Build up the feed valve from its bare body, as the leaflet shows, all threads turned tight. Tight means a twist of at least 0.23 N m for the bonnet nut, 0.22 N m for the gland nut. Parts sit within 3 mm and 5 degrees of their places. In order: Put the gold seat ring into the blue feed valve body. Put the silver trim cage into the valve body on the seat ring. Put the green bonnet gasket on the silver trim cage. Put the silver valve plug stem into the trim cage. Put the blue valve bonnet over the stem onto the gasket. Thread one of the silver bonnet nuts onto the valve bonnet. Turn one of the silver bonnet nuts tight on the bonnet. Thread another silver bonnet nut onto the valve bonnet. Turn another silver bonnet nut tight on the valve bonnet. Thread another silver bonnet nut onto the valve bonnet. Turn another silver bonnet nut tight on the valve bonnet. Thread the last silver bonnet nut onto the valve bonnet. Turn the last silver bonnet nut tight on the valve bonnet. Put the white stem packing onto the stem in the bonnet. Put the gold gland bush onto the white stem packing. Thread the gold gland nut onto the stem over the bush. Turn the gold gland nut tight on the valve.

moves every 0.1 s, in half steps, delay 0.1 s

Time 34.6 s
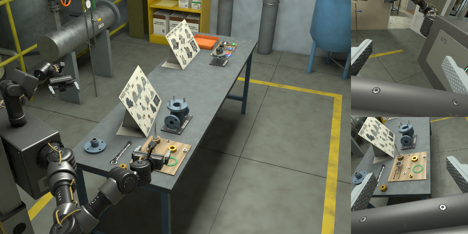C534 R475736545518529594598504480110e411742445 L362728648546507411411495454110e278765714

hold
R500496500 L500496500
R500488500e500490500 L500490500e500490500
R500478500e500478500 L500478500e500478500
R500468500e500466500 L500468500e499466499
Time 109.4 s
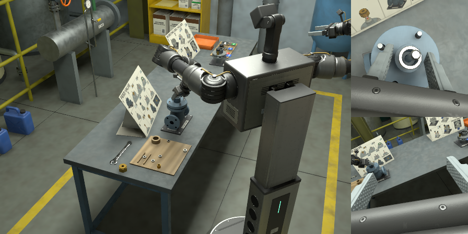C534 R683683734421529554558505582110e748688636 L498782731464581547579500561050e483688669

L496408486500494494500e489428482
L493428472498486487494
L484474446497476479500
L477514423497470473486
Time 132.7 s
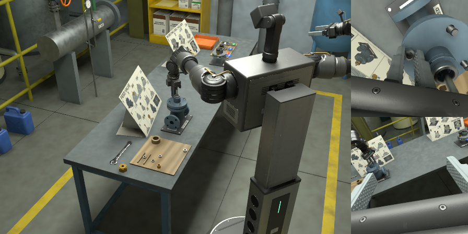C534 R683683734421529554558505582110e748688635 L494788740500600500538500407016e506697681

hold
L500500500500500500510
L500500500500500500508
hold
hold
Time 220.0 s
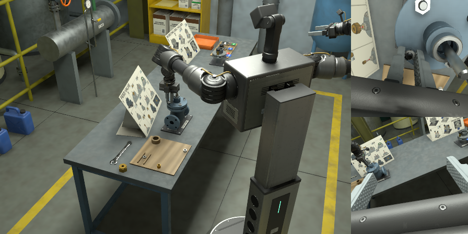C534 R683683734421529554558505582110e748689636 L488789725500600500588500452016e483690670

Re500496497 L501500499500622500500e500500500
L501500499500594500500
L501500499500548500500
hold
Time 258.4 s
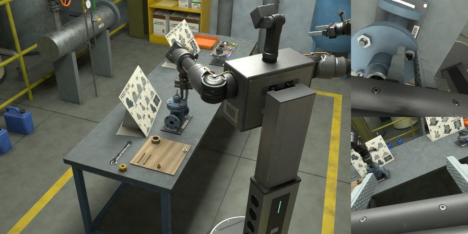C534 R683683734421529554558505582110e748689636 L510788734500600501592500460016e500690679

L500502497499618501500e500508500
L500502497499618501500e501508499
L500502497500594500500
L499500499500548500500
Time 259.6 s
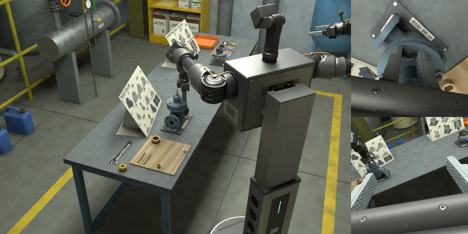C534 R683683734421529554558504582110e748689636 L510788734500600501509501400024e500690679

L500500500500408500500
L500500500500386500500
L500500500500382500500
L500500500500382500500
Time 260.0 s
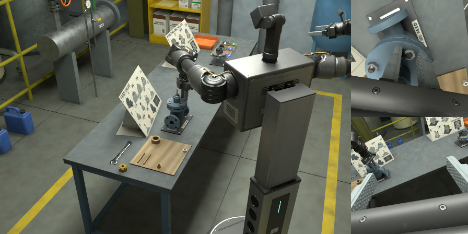C534 R683683734421529554558505582110e748689636 L510788734500600501560500420024e499693678

L499500499500380500500
L500500500500380500500e500514497
L500500500500380500500e501504499
L500500500500382500500e503496503
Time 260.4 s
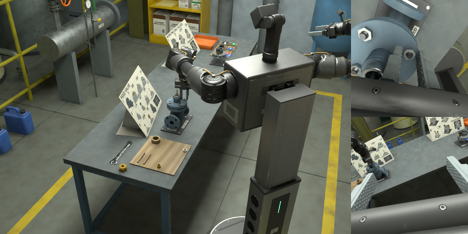C534 R683683734421529554558505582110e748689636 L510788734500600500600500494024e498698678

L500500500500382500500e501500499
L500500500500380500500e501500499
L499500499500380500500e498498496
L500498500500380500500e500500497
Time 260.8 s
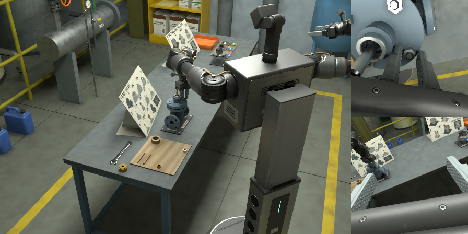C534 R683683734421529554558505582110e748689636 L510789734500600500569500572024e499698678

L499500499500378500500e500500503
L500500500500380500500e501500499
L500500500500382500500e501496499
L501500499500380500500
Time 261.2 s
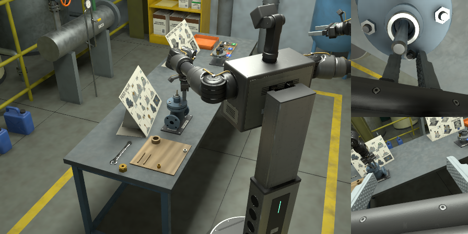C534 R683683734421529554558505582110e748689636 L510788734500600500489500599024e499698678

L500498500500382500500e500502500
L499500499500380500500e500498500
L499500499500380500500e500494500
L500500500500380500500e503498500
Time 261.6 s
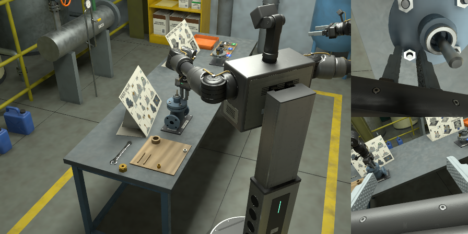C534 R683683734421529554558504582110e748689636 L510788734500600500417500555024e499698678

L500500500500382500500e501502499
L500500500500382500500e501502499
L500500500501390499500
L500500500501430499500
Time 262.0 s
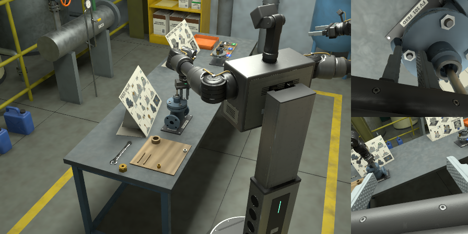C534 R683683734421529554558505582110e748689636 L510788734500600500404500471024e499698678

L499502499500472500500
hold
hold
L500498500500500500476
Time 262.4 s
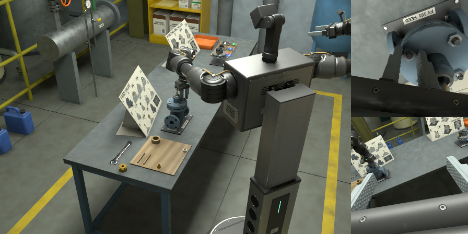C534 R683683734421529554558504582110e748689636 L510789734500600500418500443024e499700678

hold
hold
hold
L500500500500510500500
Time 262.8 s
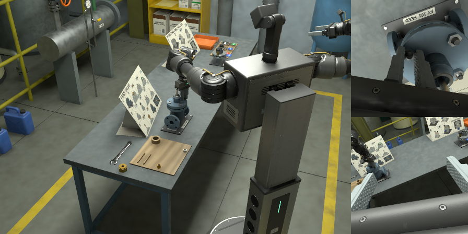C534 R683683734421529554558504582110e748689636 L510788734500600500418500443016e498699677

L500500500500550500500
L500500500500592500500
L500500500500614500500e503472503
L500500500500618500500
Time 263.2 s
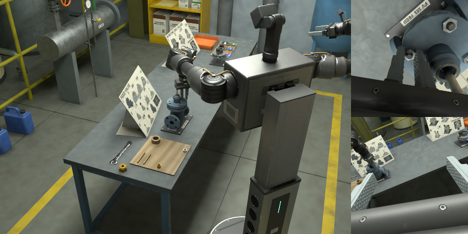C534 R683683734421529554558504582110e748689636 L510788734500600500401500483016e499698678

L500500500500620500500
L500500500500620500500
L501500499500620500500
L501500499500620500500e504484504
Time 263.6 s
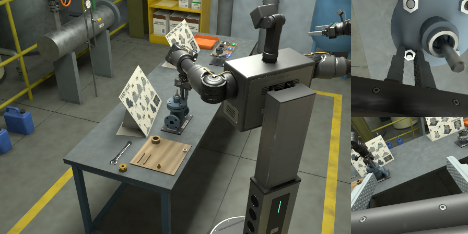C534 R683683734421529554558505582110e748689636 L510788734500600500424500565016e499692678

L501500499500620500500e501496501
L501500499500620500500e500504500
L501500499500618500500e500506500
L501500499500620500500
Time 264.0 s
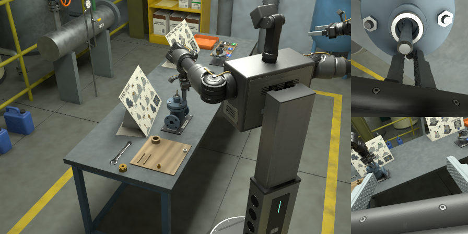C534 R683683734421529554558505582110e748689636 L510788734500600500501500600016e500691679

L501500499500618500500e503498500
L501500499500620500500e500502500
L501500499500618500500e497504500
L501500499500618500500e500502500
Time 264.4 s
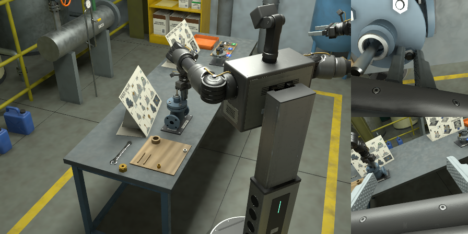C534 R683683734421529554558505582110e748689636 L510789734500600500577500563016e500690679

L501500499500618500500e501500499
L501500499500618500500e500500500
L501500499500618500500e500502497
L500500497500620500500e496500499
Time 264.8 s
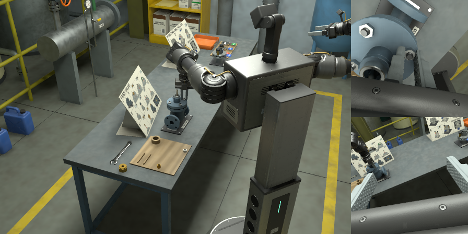C534 R683683734421529554558504582110e748689636 L510789734500600500598500482016e501690679

L500500497500618500500e497500497
L500500497500620500500e499498499
L500500497500620500500e500498500
L500500497500612500500e499502501
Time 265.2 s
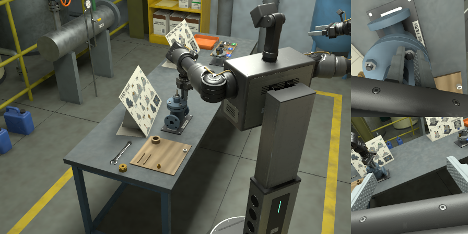C534 R683683734421529554558505582110e748688636 L510789734500600501550501413016e500690679

Re501506501 L500500497500572500500
L500500497500528500500
hold
hold
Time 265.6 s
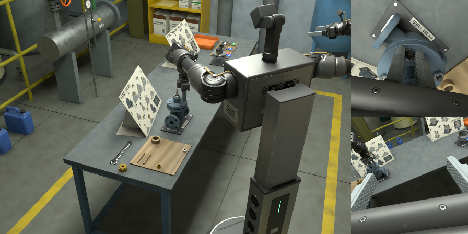C534 R683683734421529554558505582110e748689635 L510789734500600501508501400016e500691678

L500500497497498500510
L500500497497498500508
L500500497500500500500
hold
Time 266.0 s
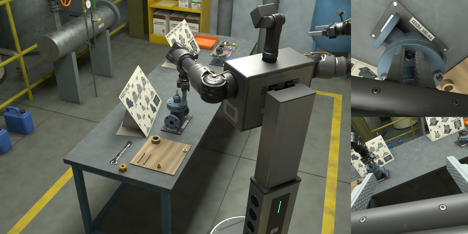C534 R683683734421529554558505582110e748688636 L510789734500600500509500400023e500691679

L499500501500490500500
L499500501500450500500
L500500500500408500500
L499500499500386500500
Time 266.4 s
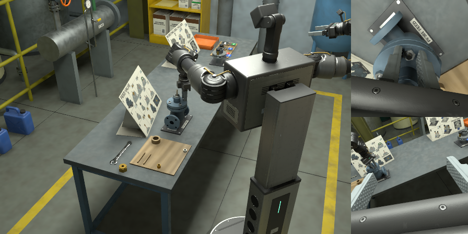C534 R683683734421529554558504582110e748688636 L510789734500600500532500405024e500692678

L500500500500382500500
L500500500500380500500
L500500500500380500500e500514500
L499500499500380500500e499506501
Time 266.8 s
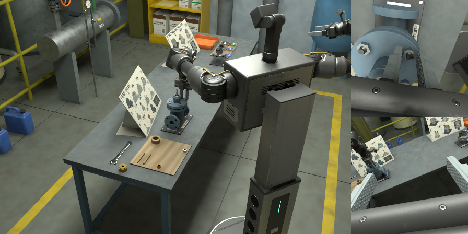C534 R683683734421529554558504582110e748688636 L510789734500600500593500463024e499697678

L500498500500380500500e500498500
L500500500500380500500
L500500500500382500500e501504501
L499500499500380500500e500496500
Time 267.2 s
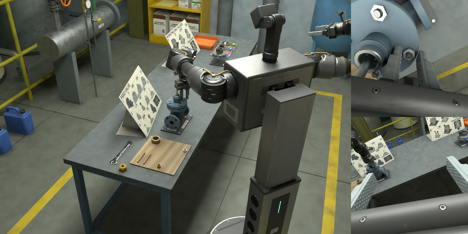C534 R683683734421529554558505582110e748689636 L510789734500600500588500547024e499698678

L499500499500380500500e499492499
L500500500500380500500
L500500500500380500500e500502497
L500500500500380500500e501494499
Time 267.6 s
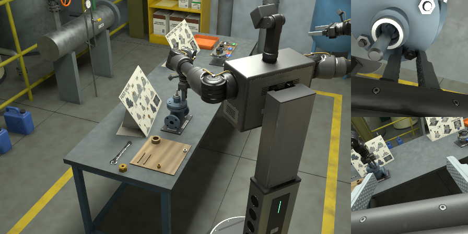C534 R683683734421529554558504582110e748689636 L510789734500600500520500598024e499698678

L499500499500380500500e500492500
L500500500500380500500
L500498500500380500500e501502501
L500500497500382500500e499500501
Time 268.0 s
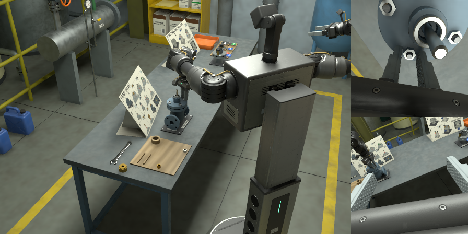C534 R683683734421529554558505582110e748689636 L510789734500600500438500578024e499698678

L500500500500382500500e501498499
L500500500500382500500e503500500
L500500500500380500500e503498500
L500500500501380499500
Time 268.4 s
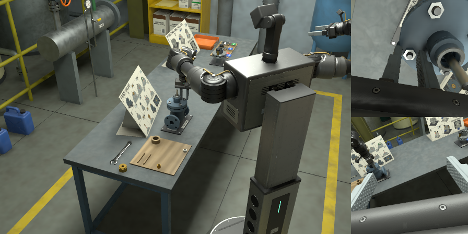C534 R683683734421529554558505582110e748689636 L510789734500600500400500504024e499698678

L500500500501388499500e494510498
L499500499500430500500
L499500499500472500500
hold
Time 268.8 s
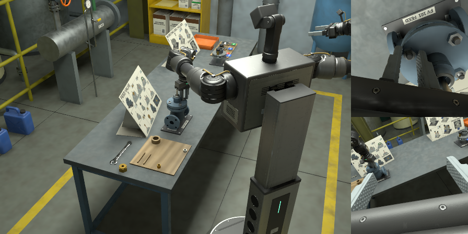C534 R683683734421529554558504582110e748689636 L510789734500600500418500443024e499699678

L501500499500500500500
hold
hold
L499500501500500500476
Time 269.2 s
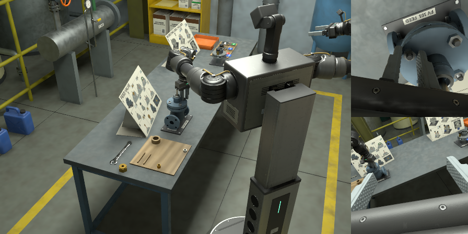C534 R683683734421529554558505582110e748689636 L510789734500600500418500442024e498700677

hold
hold
hold
L500500500500506500500
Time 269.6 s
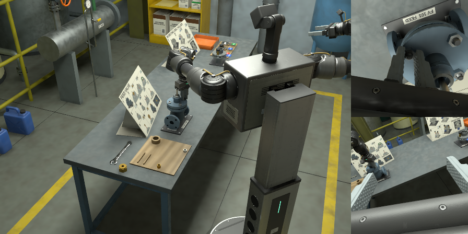C534 R683683734421529554558504582110e748689636 L510789734500600500418500442016e499700678

L500500500500538500500
L500500500500574500500
L500500500500602500500
L500500500500616500500
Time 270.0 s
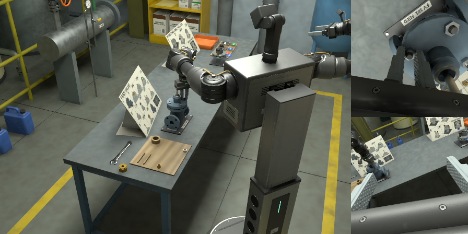C534 R683683734421529554558504582110e748689636 L510789734500600500403500475016e499698678

L500500500500620500500e506468502
L500500500500622500500
L500500500500622500500
L500500500500622500500e504484504
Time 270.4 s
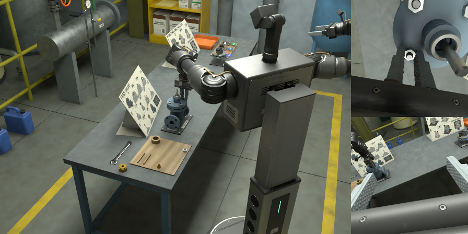C534 R683683734421529554558504582110e748689636 L510789734500600500419500558016e500693678

L500500500500622500500e503496500
L501500499500624500500e500502500
L501500499500622500500e500502500
L501500499500622500500e501498501
